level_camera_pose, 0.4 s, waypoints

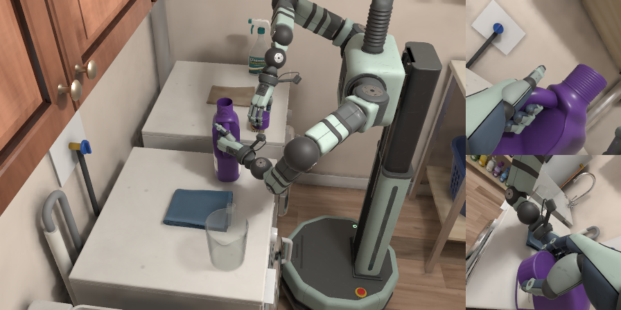R 98 854 1214, 3 100 -1, -54 0 -84, 47, tips 13 9 104, 19 66 105, 4 70 105, -10 67 102. L -27 874 1200, -10 -14 99, 99 5 11, 0, tips 56 -80 67, 18 -29 56, 5 -27 48, -9 -25 44. Camera 1068, 0 64 77, 100 0 0
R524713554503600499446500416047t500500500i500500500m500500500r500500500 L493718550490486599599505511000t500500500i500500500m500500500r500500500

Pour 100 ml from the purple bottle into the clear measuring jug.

R525738554502600498434500425031t507554474i498469489m500481495r501492499 L493718550490486598599505511000t497499500i501498495m499495497r499495497
